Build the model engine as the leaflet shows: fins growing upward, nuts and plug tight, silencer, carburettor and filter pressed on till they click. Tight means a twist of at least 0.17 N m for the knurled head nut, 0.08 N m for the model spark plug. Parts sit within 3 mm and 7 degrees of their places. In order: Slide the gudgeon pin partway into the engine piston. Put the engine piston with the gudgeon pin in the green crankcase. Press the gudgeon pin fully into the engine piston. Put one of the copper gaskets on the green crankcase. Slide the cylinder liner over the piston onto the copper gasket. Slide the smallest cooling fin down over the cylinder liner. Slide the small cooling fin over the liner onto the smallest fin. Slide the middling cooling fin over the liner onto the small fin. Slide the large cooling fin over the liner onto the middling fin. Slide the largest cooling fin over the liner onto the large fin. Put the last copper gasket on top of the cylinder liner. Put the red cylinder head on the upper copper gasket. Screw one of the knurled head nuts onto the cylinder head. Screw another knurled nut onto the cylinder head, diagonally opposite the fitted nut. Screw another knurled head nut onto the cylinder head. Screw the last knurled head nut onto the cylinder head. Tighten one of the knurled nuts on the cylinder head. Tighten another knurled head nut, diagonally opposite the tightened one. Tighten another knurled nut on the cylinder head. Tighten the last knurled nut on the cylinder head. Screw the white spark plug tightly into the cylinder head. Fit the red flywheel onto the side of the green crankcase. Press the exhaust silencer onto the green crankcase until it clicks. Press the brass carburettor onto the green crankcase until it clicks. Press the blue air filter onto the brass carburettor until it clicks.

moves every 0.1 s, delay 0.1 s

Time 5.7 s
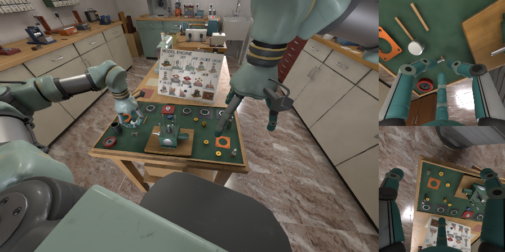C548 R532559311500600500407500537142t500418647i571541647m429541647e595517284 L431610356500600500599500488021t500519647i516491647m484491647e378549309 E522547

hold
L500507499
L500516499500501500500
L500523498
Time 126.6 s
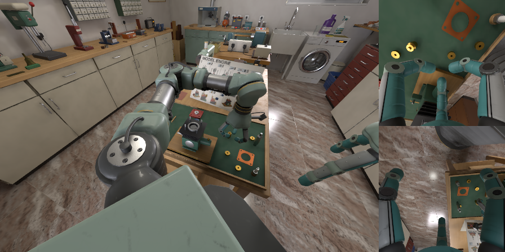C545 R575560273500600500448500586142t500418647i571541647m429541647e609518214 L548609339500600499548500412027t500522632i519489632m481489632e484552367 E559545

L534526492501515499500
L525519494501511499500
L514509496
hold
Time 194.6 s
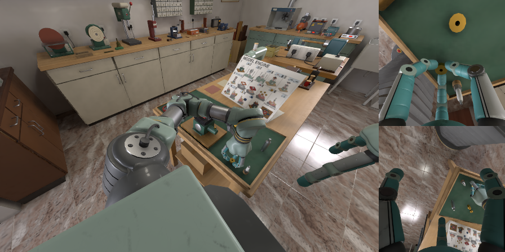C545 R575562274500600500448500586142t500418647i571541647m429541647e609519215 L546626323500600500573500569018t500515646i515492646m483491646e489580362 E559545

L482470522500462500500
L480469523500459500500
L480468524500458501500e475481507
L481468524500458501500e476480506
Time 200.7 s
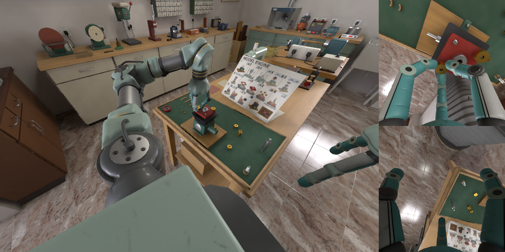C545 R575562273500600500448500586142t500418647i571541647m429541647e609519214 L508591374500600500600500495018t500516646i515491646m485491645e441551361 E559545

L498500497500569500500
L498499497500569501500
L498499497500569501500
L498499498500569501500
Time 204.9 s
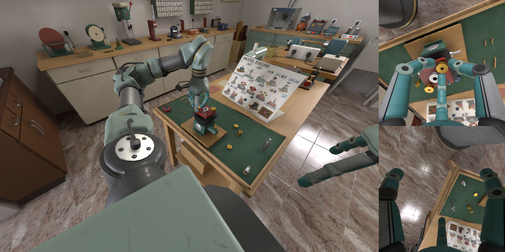C545 R575562273500600500448500586142t500418647i571541647m429541647e609519214 L508590374500600500410500544029t500522646i520489646m480488647e442553362 E559545

L500498498499430500500
L499498498500430500500
L499498498500433500500
L499499498500452500500
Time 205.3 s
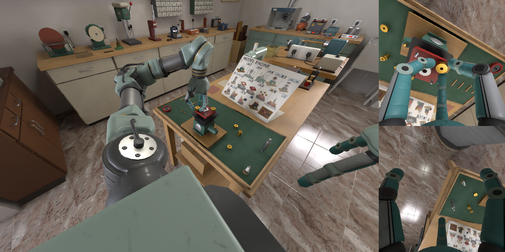C545 R575562273500600500448500586142t500418647i571541647m429541647e609519214 L508590374500600500406500465029t500522646i520489646m480488647e443554362 E559545

L500499498500474500500
hold
L500498499
hold
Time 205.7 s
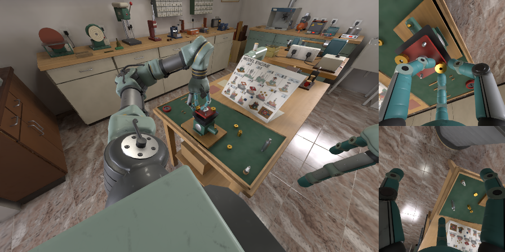C545 R575562273500600500448500586142t500418647i571541647m429541647e609519214 L508590374500600500422500437029t500522646i520489646m480488647e443555362 E559545

hold
L499501499
L499503499t500497501i497501501m504502500
L499503500t500496501i496502501m505503500
L499502499t500496500i496502500m505503500
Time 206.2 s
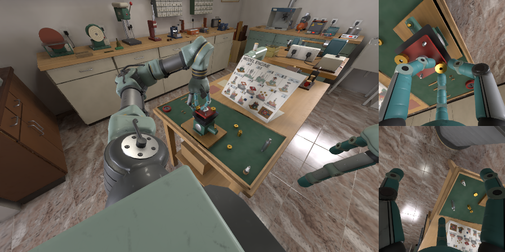C545 R575562273500600500448500586142t500418647i571541647m429541647e609519214 L508591374500600500422500437026t500520647i519489647m482489647e443555362 E559545

Lt500494500i495503500m502502500
L499499498t500494500i499501500m500500499
Lt500499500i498501499m502501499
Lt500497497i492504496m508505496
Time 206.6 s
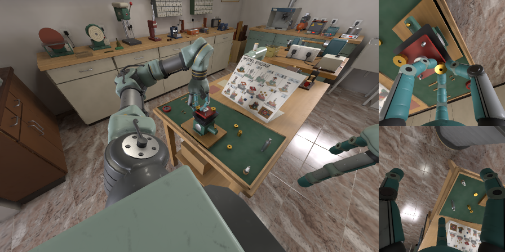C545 R575562273500600500448500586142t500418647i571541647m429541647e609519214 L508591374500600500422500437020t500516648i517490648m483490647e442555362 E559545

Lt500493495i487508493m514508494
L500499499500504500500t500489495i484509492m516509492
L499498499500522500500
L499498498500544499500
L499498499500561499500t500490495i485509492
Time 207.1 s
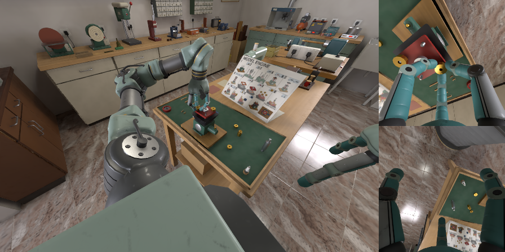C545 R575562273500600500448500586142t500418647i571541647m429541647e609519214 L508591374500600500418500442018t500515646i516491647m485492647e442555362 E559545

L499499499501568500500
L500498499501569500500t500492496i487509493m514507493
L500499498501570500500t500491495i485510492m515508492
L500498498500570500500
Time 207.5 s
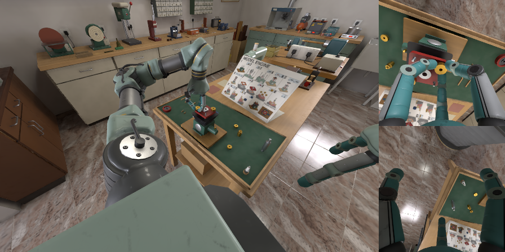C545 R575562273500600500448500586142t500418647i571541647m429541647e609519214 L508591374500600500401500511018t500515646i516490647m485491647e442554362 E559545

L499499498500570500500t500490495i486509492m516507492
L499498498500569500500m516506492
L499498498500569500500
L499498498501570500500
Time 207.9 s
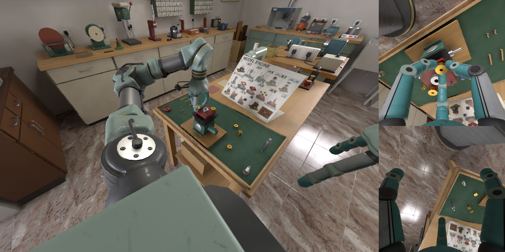C545 R575562273500600500448500586142t500418647i571541647m429541647e609519214 L508591374500600500439500579018t500516646i515491647m484492647e441553361 E559545

L499499498501570500500
L499499498501570500500
L499498498500570501500
L499498498500570501500
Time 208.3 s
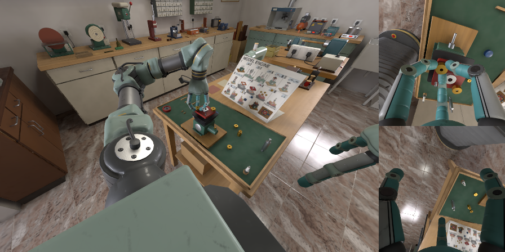C545 R575562273500600500448500586142t500418647i571541647m429541647e609519214 L508592374501600500515500599018t500516646i515491646m484492647e441552361 E559545

L499499498500570500500
L499499498500569500500
L499498498500569500500
L499498498501569500500i488508493m517505492
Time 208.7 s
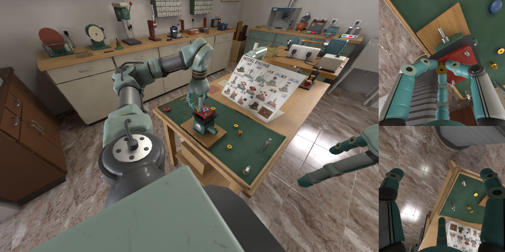C545 R575562273500600500448500586142t500418647i571541647m429541647e609519214 L508592374500600500587500549018t500516646i515492646m484492646e442552362 E559545

L499498498501570500500
L498499498501570500500
L498498498500570500500
L498499498500570500500i486507493m514506493
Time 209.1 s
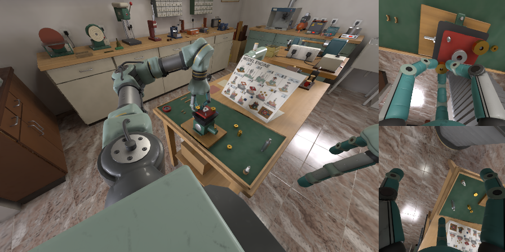C545 R575562273500600500448500586142t500418647i571541647m429541647e609519214 L508592374500600500596500471018t500516646i516492646m486492646e441551362 E559545

L498498499500569500500
L498499499500569500500
L499498499500569500500
L499498499500570500500
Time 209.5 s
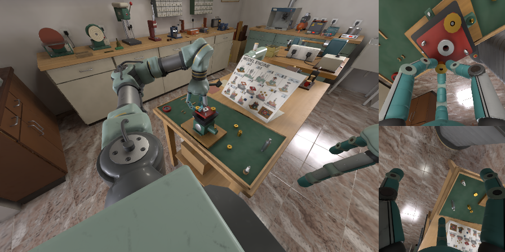C545 R575562273500600500448500586142t500418647i571541647m429541647e609519214 L508592374500600500554500416018t500516646i517492647m486492646e441551361 E559545

L499499499501566500500t500491496i488505494m510505495
L499499499501548500500t500497499i496502499m504502499
Lt500501500i501500500m499500500
L499498498500509500500t500502500i502500500m499499500
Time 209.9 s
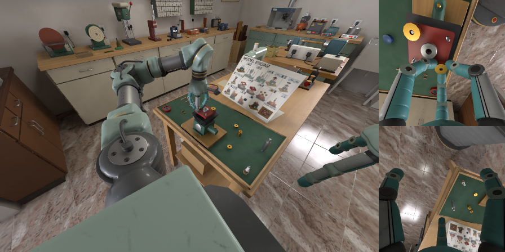C545 R575562273500600500448500586142t500418647i571541647m429541647e609519214 L508592374500600500479500402019t500516646i517491647m485491647e441550361 E559545

Lt500504500i503499500m498498500
Lt500504500m497498500
Li503499500
hold
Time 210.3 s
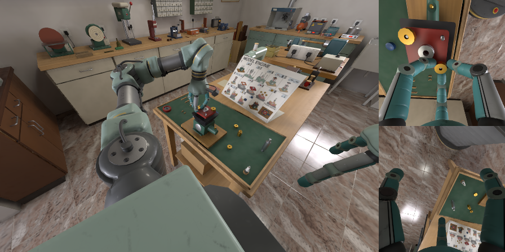C545 R575562273500600500448500586142t500418647i571541647m429541647e609519214 L508592374500600500475500403025t500520646i519490647m483490647e441550361 E559545

Li503499500
L500495499
L500492499500496500500i504500500
L501492499500477500500
L500495499500455500500i501500500
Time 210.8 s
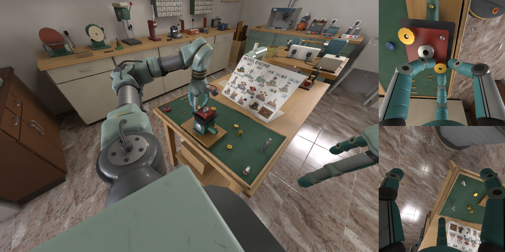C545 R575562273500600500448500586142t500418647i571541647m429541647e609519214 L508591374500600500476500403028t500522647i521490646m482489647e441550361 E559545

L500498499500439500500i498499500m499500500
L500498499500432500500t500501500i497499500e502499500
L500498498500431500500
L500498498500430500500
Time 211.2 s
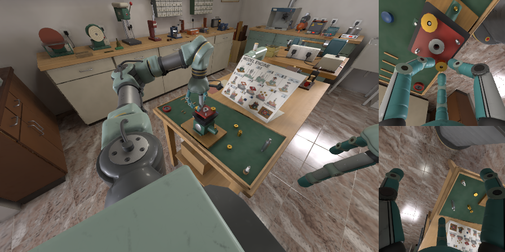C545 R575562273500600500448500586142t500418647i571541647m429541647e609519214 L508590374500600500533500406029t500522647i521489647m481489647e441551362 E559545

L500499499500430500500
L500499499500430500500
L500498499500430500500
L499498499500430500500
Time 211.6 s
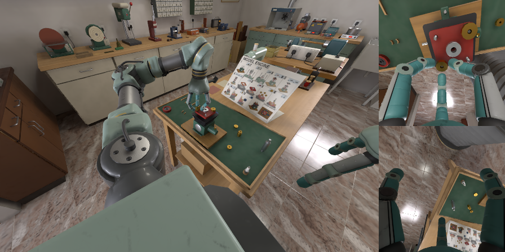C545 R575562273500600500448500586142t500418647i571541647m429541647e609520214 L508591374500600500591500459029t500523647i520489646m481489647e442551362 E559545

L499498499500430500500
L499499499500429500500
L500499499500429500500
L500499499500430500500
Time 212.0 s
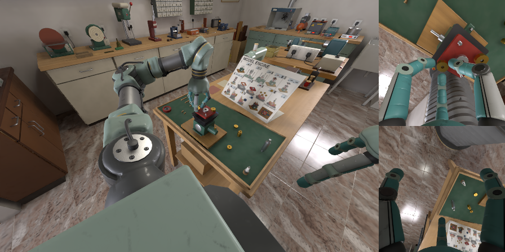C545 R575562273500600500448500586142t500418647i571541647m429541647e609520214 L508591374500600500592500538029t500523647i520489646m481489647e442552362 E559545

L500498499500430500500
L499498498500430500500
L499498498500430500500
L499498498500430500500
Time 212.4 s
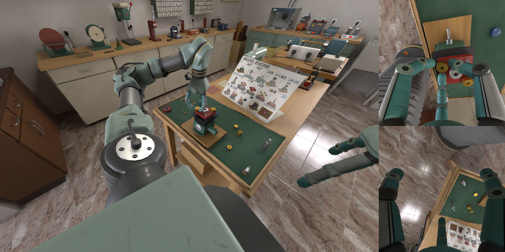C545 R575562273500600500448500586142t500418647i571541647m429541647e609520214 L508591375500600500536500593029t500523647i520489646m481489647e442553362 E559545

Re499500501 L499499499500430500500e502500501
L499499498500430500500
L499498498500430500500
L499498498500430500500
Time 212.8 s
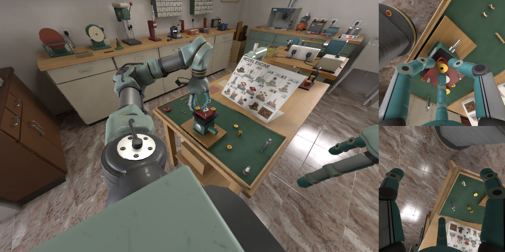C545 R575562273500600500448500586142t500418647i571541647m429541647e609519214 L508590374500600500457500590029t500523647i520489646m481489647e442553362 E559545

L500499498500430500500
L500499498500430500500
L500499498499430500500
L499498499500430500500
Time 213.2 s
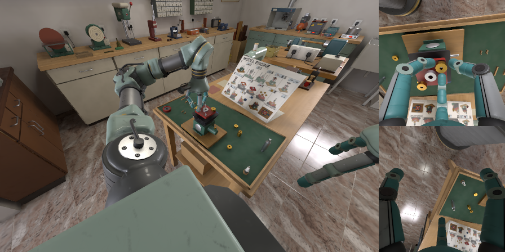C545 R575562273500600500448500586142t500418647i571541647m429541647e609519214 L508590374500600500405500531029t500523647i520489646m481489647e442554362 E559545

L499498498500429500500
L499498498500433500500
L500499498500452500500
hold
